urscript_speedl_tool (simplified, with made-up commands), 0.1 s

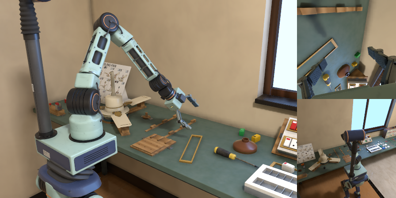R 214 570 1407, 64 73 24, 37 -57 74, 132. Base. Camera 689, -1 31 95, 100 3 0

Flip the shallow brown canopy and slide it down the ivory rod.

speedl(in_tool([-0.212, -0.088, 0.157, 0.10, -0.73, -0.78]), a=5)
rq_move(12)
set_base([0.000, 0.000, 0.00])
